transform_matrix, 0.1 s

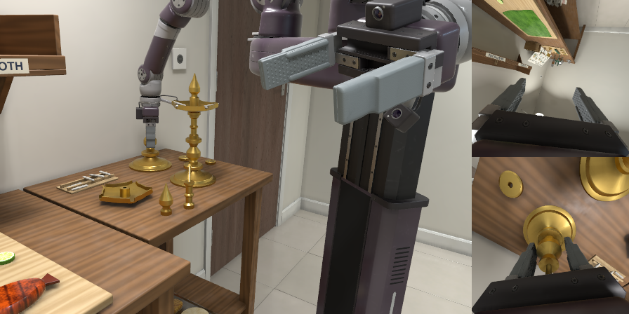R 331 -545 86, 2 0 -100, 7 100 0, 55. L 293 428 376, 94 13 -31, -18 98 -13, 94. Base. Camera 447 713 403, -31 -91 -28, -95 30 5
right matrix: -0.997 0.069 0.016 0.331 0.069 0.998 -0.004 -0.545 -0.016 -0.003 -1.000 0.086; gripper: 0.055
left matrix: -0.285 -0.176 0.942 0.293 -0.173 0.976 0.130 0.428 -0.943 -0.126 -0.309 0.376; gripper: 0.094
base: 0.000 0.000 0.000

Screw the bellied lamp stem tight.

right matrix: -0.930 -0.367 0.010 0.331 -0.367 0.930 -0.002 -0.546 -0.008 -0.006 -1.000 0.086
left matrix: -0.285 -0.176 0.942 0.293 -0.174 0.976 0.130 0.428 -0.942 -0.127 -0.309 0.376
